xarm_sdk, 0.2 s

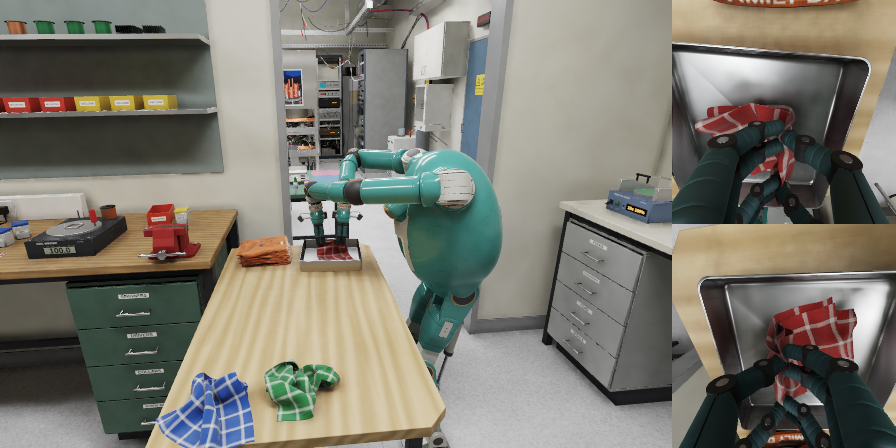R 357 -177 72, 11 -2 -99, 0 100 -2, 0, tips 0 -5 142, 12 7 144, -12 5 144. L 439 -182 70, -11 -1 -99, -1 -100 1, 0, tips 0 7 142, 12 -8 144, -12 -7 144. Base. Camera 421 1360 668, -3 -95 -32, -100 4 -2
right.set_servo_cartesian([356.5, -176.8, 72.0, -179.1, 6.4, 179.9])
right.set_gripper_position(0)
right.move_thumb(0.0, -5.5, 141.5)
right.move_index(11.5, 6.9, 144.2)
right.move_middle(-11.5, 5.5, 144.0)
left.set_servo_cartesian([439.3, -181.9, 69.7, 179.1, 6.6, -0.5])
left.set_gripper_position(0)
left.move_thumb(0.0, 6.6, 142.0)
left.move_index(11.5, -7.6, 143.6)
left.move_middle(-11.5, -7.4, 144.4)
base.move(0.0, 0.0, 0.0)

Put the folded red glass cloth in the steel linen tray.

right.set_servo_cartesian([356.6, -185.1, 64.1, -178.1, 6.4, 180.0])
right.move_thumb(0.0, 15.8, 128.2)
right.move_index(11.5, -10.8, 134.8)
right.move_middle(-11.5, -12.1, 134.5)
left.set_servo_cartesian([439.3, -189.9, 61.8, 178.1, 6.5, -0.1])
left.move_thumb(0.0, -15.6, 128.0)
left.move_index(11.5, 9.4, 134.8)
left.move_middle(-11.5, 11.8, 134.4)
base.move(0.0, 0.2, 0.0)
